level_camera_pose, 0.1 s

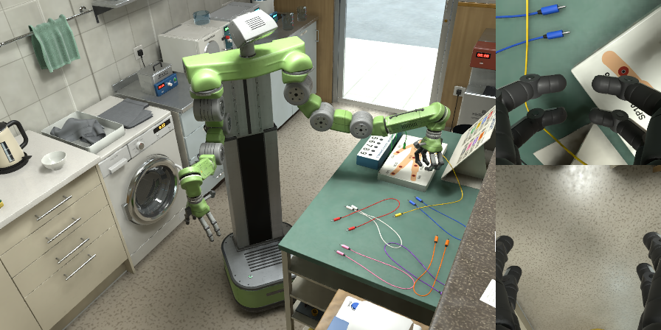R -290 1199 1297, 2 100 3, 71 0 -70, 126, tips 18 -74 147, 18 74 147, -18 74 147, -18 -74 147. L 672 1190 1569, -9 99 -14, -33 11 94, 22, tips 19 19 130, 18 -19 131, -18 -19 131, -18 19 131. Base. Camera 2111, -5 57 82, 100 9 0
R428800574502600503571500430126t500500500i500500500m500500500r500500500 L668797642491599486467511594022t500500500i500500500m500500500r500500500 B500500500

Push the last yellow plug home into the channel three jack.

L667798639492599486483512598022
